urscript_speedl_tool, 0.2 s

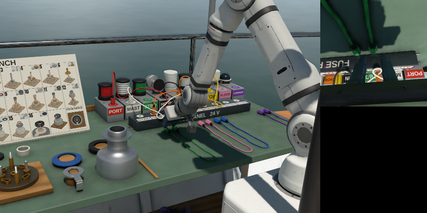R 52 539 1318, -33 71 62, -88 0 -47, 25. Camera 1429, 1 34 94, 100 -3 0

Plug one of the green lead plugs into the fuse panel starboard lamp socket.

speedl(in_tool([0.037, -0.001, 0.068, 0.00, 0.00, 0.00]), a=5)
rq_move(196)
